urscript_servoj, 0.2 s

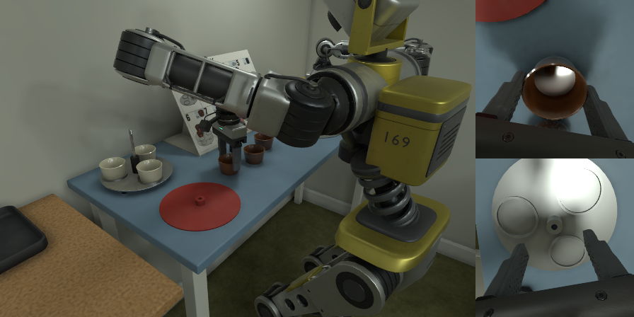R joints 85 77 -82 114 -89 94 -83, 377 -353 87, 0 0 -100, 87 49 0, 65. L joints 110 33 -120 120 -84 65 -20, 357 113 34, 0 0 -100, 98 -19 0, 66. Torso joints 350. Base. Camera -249 646 463, 65 -60 -46, -68 -73 0
servoj([1.4831, 1.3480, -1.4288, 1.9870, -1.5617, 1.6328, -1.4439]) # right
rq_move(104) # right
servoj([1.9152, 0.5716, -2.1024, 2.0895, -1.4739, 1.1397, -0.3471]) # left
rq_move(102) # left
set_torso([0.350])
set_base([0.000, 0.000, 0.0000])

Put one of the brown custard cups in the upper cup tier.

servoj([1.4722, 1.3488, -1.4337, 1.9878, -1.5700, 1.6194, -1.4356]) # right
rq_move(111) # right
servoj([1.9380, 0.5803, -2.0833, 2.0943, -1.4428, 1.1625, -0.3579]) # left
rq_move(110) # left
set_base([0.000, 0.000, -0.0004])
